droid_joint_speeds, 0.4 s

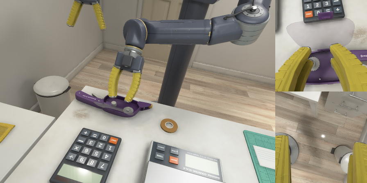R joints 60 58 -68 117 92 -90 53, 563 -292 192, 30 17 -94, 50 -87 0, 110. L joints 64 10 -91 76 56 -94 121, 728 16 72, 60 17 -79, 28 -96 0, 36. Camera 1104 267 468, -70 -35 -62, -52 84 11

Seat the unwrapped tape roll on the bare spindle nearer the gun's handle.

[0.00, 0.00, 0.00, 0.00, 0.00, 0.00, 0.00, 0.00, 0.00, 0.44, 0.06, 0.49, 0.32, -0.08, -0.06, 0.31]
